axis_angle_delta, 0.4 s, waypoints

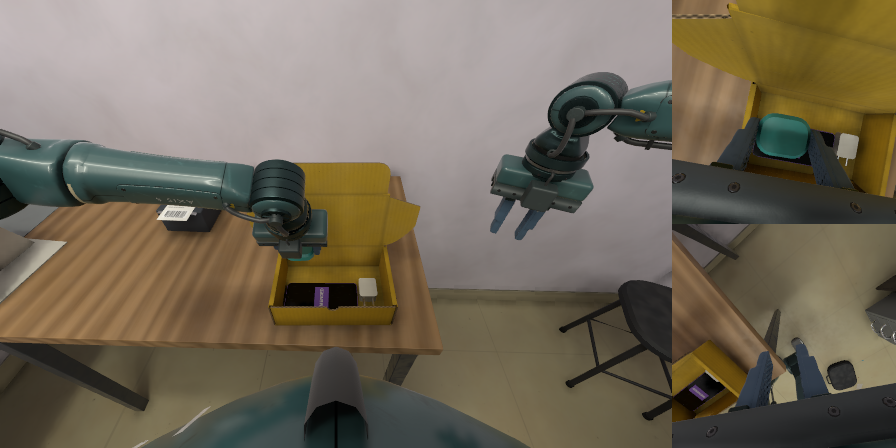R 442 -298 202, 1 0 -100, -42 -91 0, 28. L 451 69 140, 37 0 -93, -1 -100 -1, 55. Base. Head 0 44. Camera 112 0 532, 72 0 -70, 0 -100 0

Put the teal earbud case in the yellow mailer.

right position: 0.0 0.0 0.0
left position: 3.3 -3.2 -2.8; rotation: -0.47 -0.87 -0.16 0.3; gripper: 4.5
base: 0.0 0.0 0.0
